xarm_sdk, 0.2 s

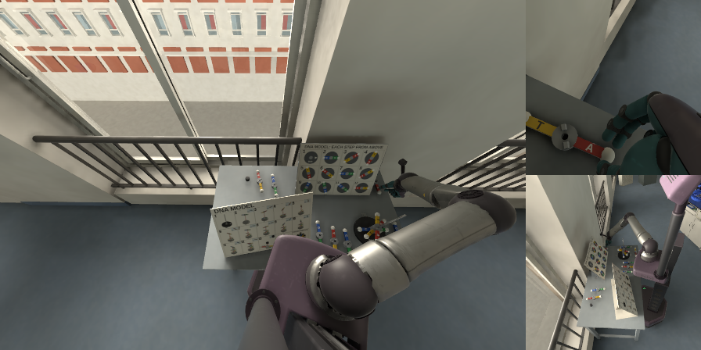R 641 -290 60, 19 37 -91, 34 -89 -30, 20, tips 15 29 124, 23 65 125, 6 64 125, -10 40 66, -22 39 59. Base. Camera 6 176 922, 47 18 -86, 36 -93 0
arm.set_servo_cartesian([640.6, -290.1, 60.4, -162.0, -16.9, 15.2])
arm.set_gripper_position(181)
arm.move_thumb(14.6, 29.1, 124.3)
arm.move_index(23.4, 64.6, 125.3)
arm.move_middle(6.1, 64.4, 125.5)
arm.move_ring(-10.3, 39.9, 66.2)
arm.move_little(-21.7, 38.9, 59.4)
base.move(0.0, 0.0, 0.0)

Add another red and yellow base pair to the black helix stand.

arm.set_servo_cartesian([660.9, -283.0, 50.9, -161.0, -17.9, 15.8])
arm.set_gripper_position(180)
arm.move_thumb(14.8, 28.9, 124.3)
arm.move_index(23.4, 64.1, 125.3)
arm.move_middle(6.1, 64.5, 125.4)
arm.move_ring(-10.3, 39.8, 66.1)
arm.move_little(-21.1, 39.4, 59.2)
